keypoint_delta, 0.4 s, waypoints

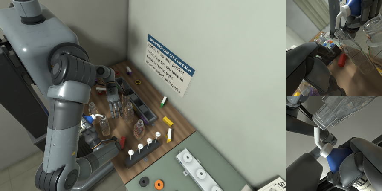R -239 686 413, -39 -89 24, -51 42 75, 14, tips 17 28 121, 25 64 122, 6 53 123, -14 58 119. L -107 797 535, 12 94 -32, -33 34 88, 96, tips 17 13 122, 29 -106 123, 6 -107 125, -18 -107 121. Base. Camera 907, 7 77 64, 100 -9 0

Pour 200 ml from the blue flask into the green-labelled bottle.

R491482491535503546546492523t501519495i500494499m500495498r500496499 L500500500t500500500i500500500m500500500r500500500 B500500500
